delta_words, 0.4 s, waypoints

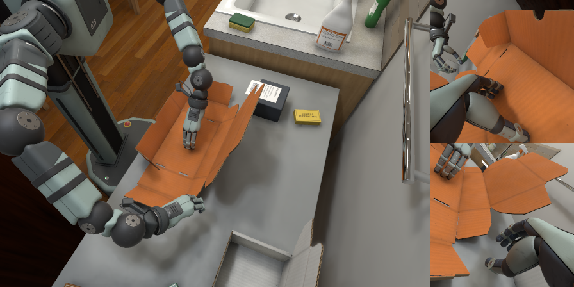R -69 710 237, 25 95 17, 79 -30 53, 31, tips 12 18 104, 18 61 106, 3 61 105, -11 62 102. L -80 759 518, 0 100 -1, 28 1 96, 80, tips 13 6 104, 18 -85 105, 3 -88 105, -10 -85 103. Base. Camera 773, 0 84 54, 100 0 0

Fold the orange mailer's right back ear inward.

R right 3 down 7 near 1 tipaway 0 open 1t500500500i500501500m500500500r501500500 L left 2 down 11 away 2 tipaway 2t499500500i500501500m498497501r500500500
